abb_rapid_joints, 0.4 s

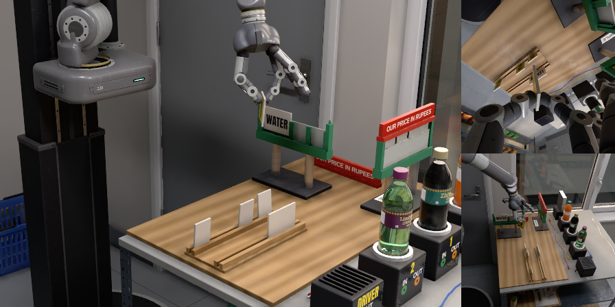R joints -36 13 -7 118 -29 43 -22, 531 199 339, 29 -8 -95, 58 80 11, 1, tips 0 -15 176, 30 100 174, 0 9 178, -30 100 174. Torso joints 880. Base. Camera 1774 -1085 865, -68 64 -36, 68 73 1
MoveAbsJ [-35.6,13.3,-6.7,118.2,-29.4,43.2,-21.6], vmax, fine, tool0;
g_MoveTo 0.7;
Set_thumb [0.0,-14.6,175.7];
Set_index [30.3,100.0,173.6];
Set_middle [0.0,9.5,178.1];
Set_ring [-30.3,100.0,173.7];
Set_torso [879.8];
Set_base [0.0,0.0,0.0];

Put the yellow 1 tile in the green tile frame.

MoveAbsJ [-39.0,13.8,-0.4,117.9,-28.9,38.2,-27.6], vmax, fine, tool0;
g_MoveTo 0.0;
Set_thumb [0.0,-9.8,173.9];
Set_index [30.3,100.3,172.9];
Set_middle [0.0,2.6,175.1];
Set_ring [-30.3,99.8,173.8];
